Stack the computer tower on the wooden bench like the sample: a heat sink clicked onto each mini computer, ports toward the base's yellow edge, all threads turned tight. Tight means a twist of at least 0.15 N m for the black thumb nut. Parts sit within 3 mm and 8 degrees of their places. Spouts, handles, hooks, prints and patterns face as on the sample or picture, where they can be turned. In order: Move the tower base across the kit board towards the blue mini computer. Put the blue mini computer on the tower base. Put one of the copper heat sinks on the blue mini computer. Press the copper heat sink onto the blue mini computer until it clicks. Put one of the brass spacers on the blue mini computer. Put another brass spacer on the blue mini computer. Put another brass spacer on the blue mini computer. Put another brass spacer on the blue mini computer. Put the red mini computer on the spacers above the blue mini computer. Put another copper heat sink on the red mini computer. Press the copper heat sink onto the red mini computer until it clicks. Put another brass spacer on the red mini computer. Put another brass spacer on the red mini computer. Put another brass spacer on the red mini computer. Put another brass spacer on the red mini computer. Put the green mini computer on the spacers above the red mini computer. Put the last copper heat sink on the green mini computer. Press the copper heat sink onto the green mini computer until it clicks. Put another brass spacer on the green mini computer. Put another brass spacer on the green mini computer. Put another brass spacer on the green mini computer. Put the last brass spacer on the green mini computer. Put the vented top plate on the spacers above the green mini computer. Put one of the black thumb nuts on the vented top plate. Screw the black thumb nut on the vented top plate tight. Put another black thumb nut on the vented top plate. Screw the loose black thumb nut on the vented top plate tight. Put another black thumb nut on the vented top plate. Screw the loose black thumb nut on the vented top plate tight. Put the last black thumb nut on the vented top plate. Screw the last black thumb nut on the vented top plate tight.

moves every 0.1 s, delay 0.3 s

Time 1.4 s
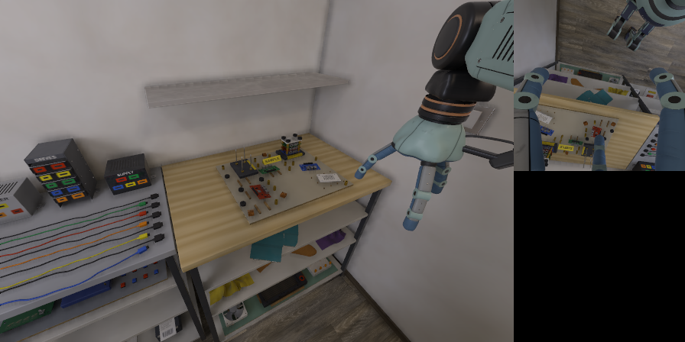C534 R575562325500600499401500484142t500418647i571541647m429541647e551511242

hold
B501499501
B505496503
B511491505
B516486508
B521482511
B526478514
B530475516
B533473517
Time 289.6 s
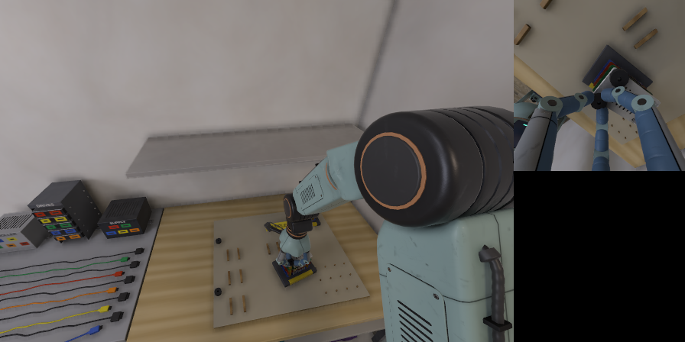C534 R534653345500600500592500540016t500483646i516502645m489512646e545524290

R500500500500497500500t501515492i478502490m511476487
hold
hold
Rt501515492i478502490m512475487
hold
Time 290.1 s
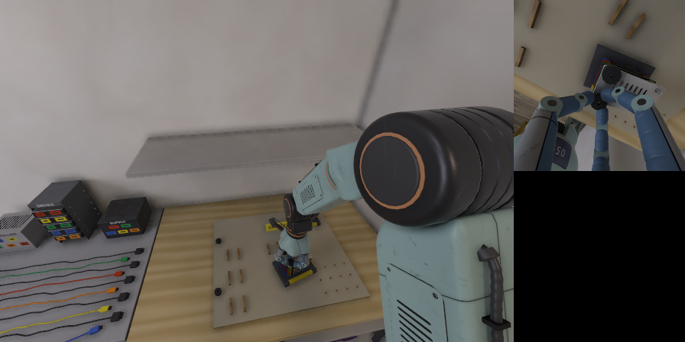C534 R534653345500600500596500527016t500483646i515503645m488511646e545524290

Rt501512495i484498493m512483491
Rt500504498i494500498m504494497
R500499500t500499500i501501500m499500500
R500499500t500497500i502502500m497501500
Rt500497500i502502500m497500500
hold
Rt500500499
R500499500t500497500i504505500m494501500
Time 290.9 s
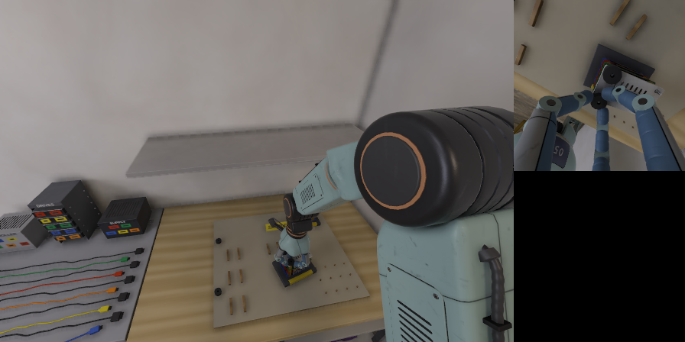C534 R534653345500600500596500527021t500481646i517503646m487513646e545524290

R499490500500498500500t500495501i504507501m493501501
R497480499500495500500i503507501m494500500
R490480498500487500500m496500500
R482487496500477500500i501503500
R475497495500466500500t500499500
R469506494500458500500
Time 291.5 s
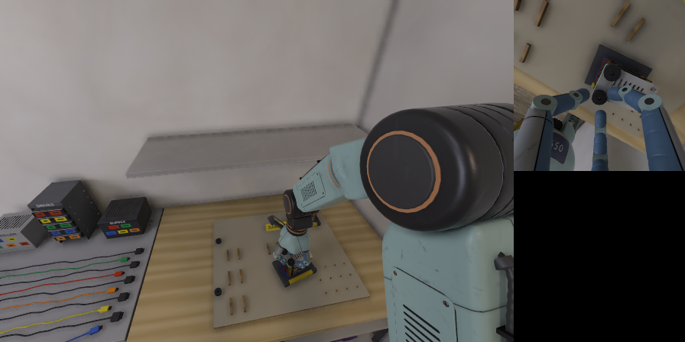C534 R533647345500600500595500533033t500475647i522511646m479513646e545521286

R467511493500455500500
R466513493500452500500
R466513493499452500500
R466513493500453500500
R467514493500453500500
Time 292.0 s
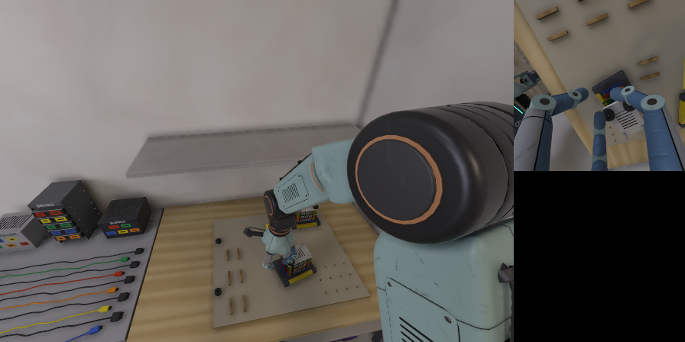C534 R517648342500600501549499587036t500474647i522513646m478513646e538523286

R467514493500453500500
R466513493500453500500
R466513493500453500500
R466514493499452501500
R466513493499453501500
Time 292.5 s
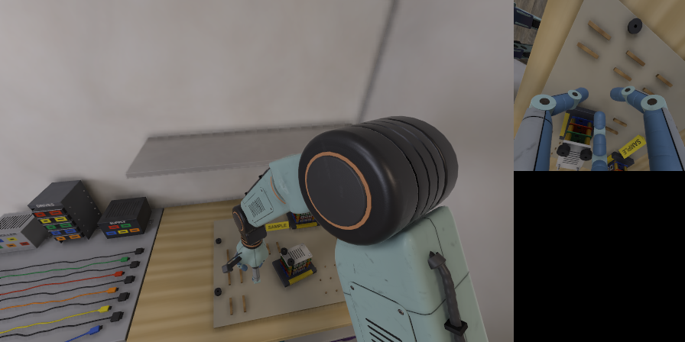C534 R498656338501600500461500592036t500474647i523513646m478513646e527528290

R467513493500454500500
R470512494500457500500
R475510495500464501500
R482507496500475501500
R491504498500487500500
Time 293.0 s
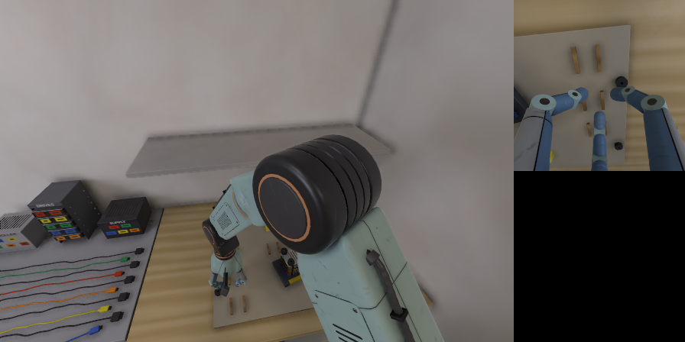C534 R482662335501600500406501535036t500474647i523513646m478513646e518533292

R497501500500496500500
R500500500
hold
R500501500
R499510500
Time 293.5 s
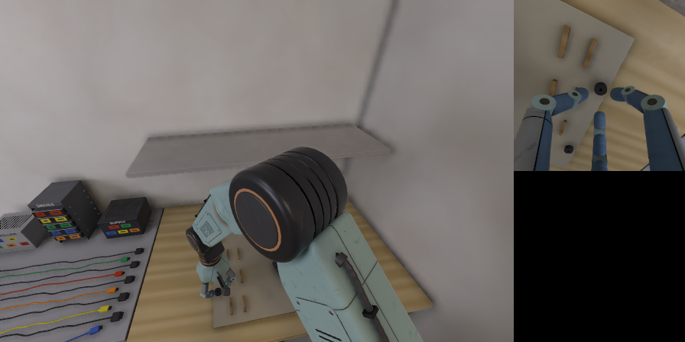C534 R473666333501600500400501495036t500474647i523513646m478513646e513537293

R498520499
R499522499
R499520500
R500512500
hold
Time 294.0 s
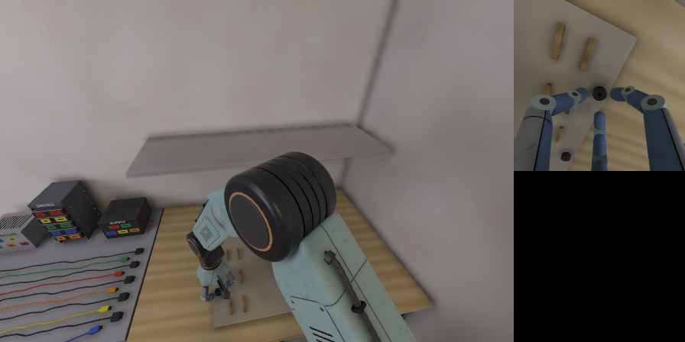C534 R473673333501600500400501495036t500474647i523513646m478513646e510541296

hold
hold
Rt500505500i497498500m503497500
Rt500504500m503498500
Rt500504498i495497498m505497498
Rt500505500i496498500m504498500
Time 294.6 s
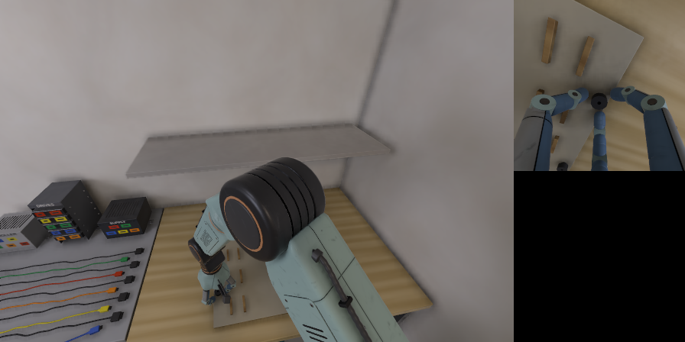C534 R473676333501600500400500496034t500475647i522513646m478513646e509543297

hold
Ri498499501m502499501
Rt500503500i497498500m503498500
Rt500501500i498499500m502499500
Rt500503498i496498498m504498498
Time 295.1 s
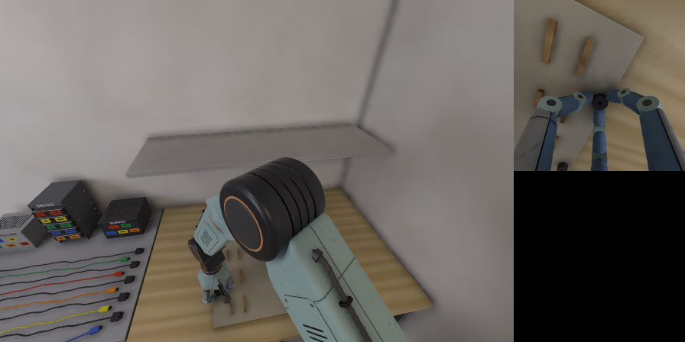C534 R473676333501600500400500496023t500482647i517510646m483510646e509543297

Rt500505498i494496497m506496497
R500499500t500505498
R500489501t500505498i494497497m506496497
R502477501500499500500
R509466503500495500500
R516459506500491500500
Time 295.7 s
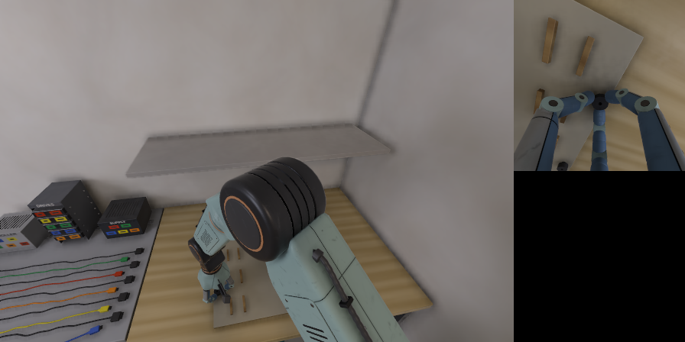C534 R473674333501600500400501496019t500484646i516509646m484509646e510542296

R524464510500487500500
R531474513500484500500
R533483514500483500500
R533489514500482499500
R534493514500482499500
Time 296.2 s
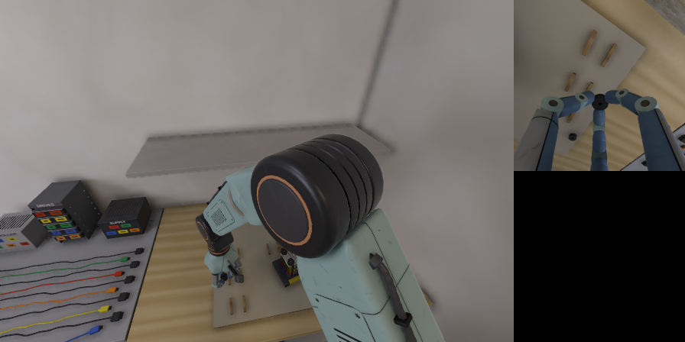C534 R483655337500600500403500476019t500484646i515509646m484509646e522530290

R534494514500482499500
R533494514500482500500
R533493514500482500500
R534494513501482499500
R534494513501482499500
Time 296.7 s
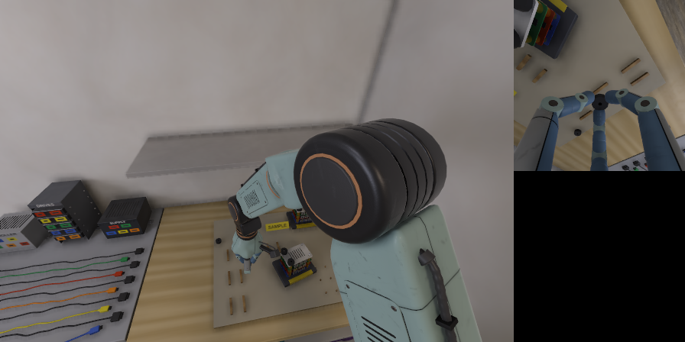C534 R502651345500600500417499445019t500484646i515509646m484509646e532527291

R533494514500482499500
R534493514500482499500
R534494514500481500500
R534494514500481500500
R534494514500482499500
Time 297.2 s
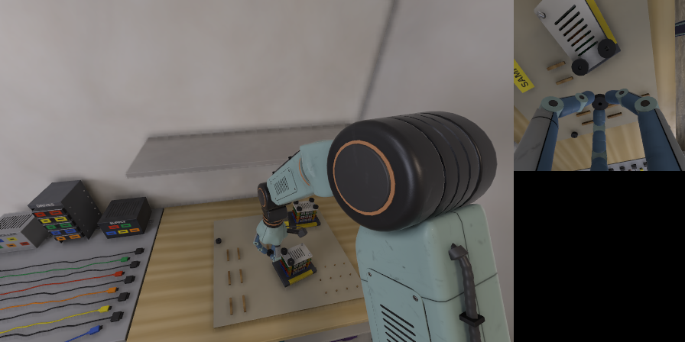C534 R519647351500600500438500422019t500484646i515509646m484509646e539525291

R533495514501482499500
R532498513501482499500
R531501512500484499500
R523507509500488500500
R513512506500493500500
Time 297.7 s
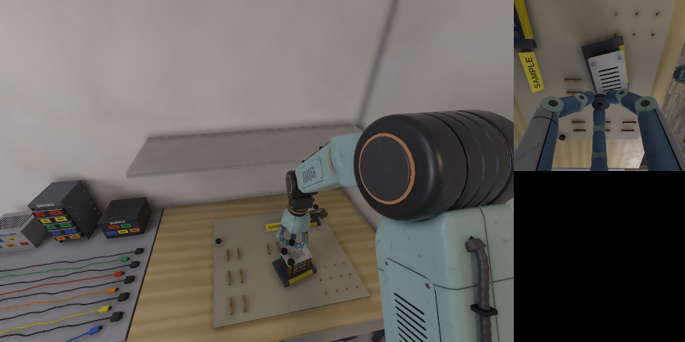C534 R539644359500600500472500404019t500484646i515509646m484509646e548525293

R506509503
hold
R500500500i495498498m507497497
hold
hold
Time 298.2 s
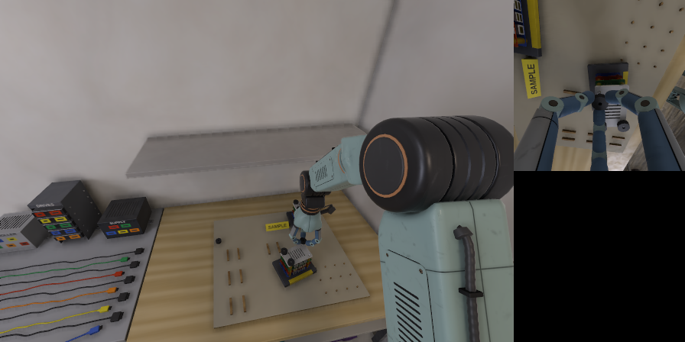C534 R546648362500600500483500401019t500484646i515509646m484509646e550528297

R500502501501499500500
R500504501
R500505501500499500500
R500506501
R500506501
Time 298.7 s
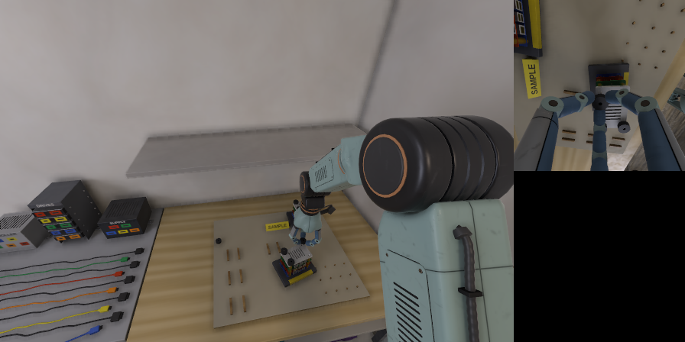C534 R546649363500600501484501401019t500484646i515509646m484509646e550528297

R500505500
R500505500
R500505500
R500503500
R500500500
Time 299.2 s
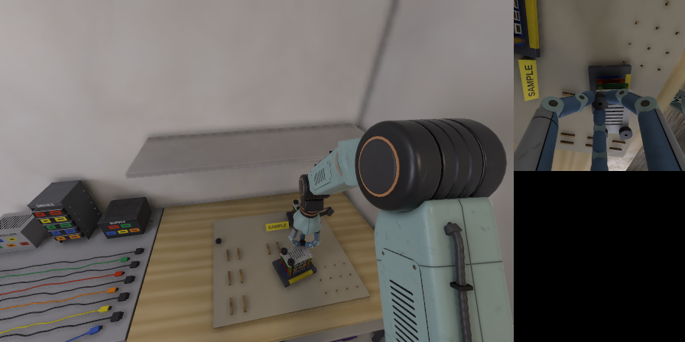C534 R546652363500600500485500401019t500484646i515509646m484509646e550530299

hold
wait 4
R500500500500504500500
R500500500500525500500
R500501500500547500500
R500501500500557501500
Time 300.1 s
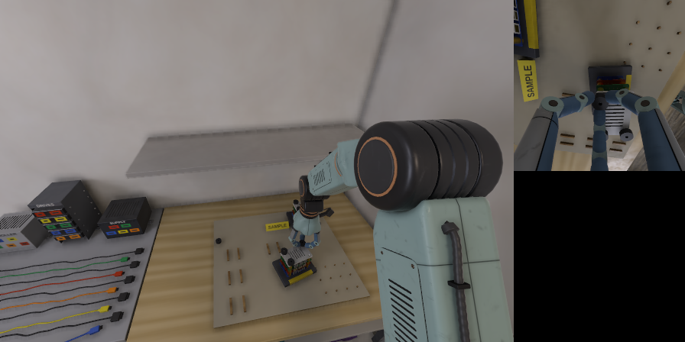C534 R546652363500600500482500402018t500484646i516509646m485509646e550530300

R500500500500558501500
R500500500500559500500
R499501500500558500500i493499497m505495497
R499501500500559501500
R499500501500560501500
